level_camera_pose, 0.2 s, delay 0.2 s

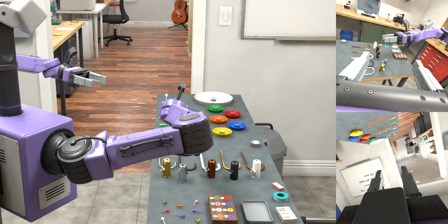R 29 548 1620, 3 26 97, -99 -14 6, 40. L -266 474 1707, 91 15 -38, -37 -12 -92, 94. Camera 814, 0 33 94, 100 -1 0
R507637655503526597401486506040 L434618677591515462463488408094

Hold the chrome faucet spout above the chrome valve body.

R500660673484540590402483491040
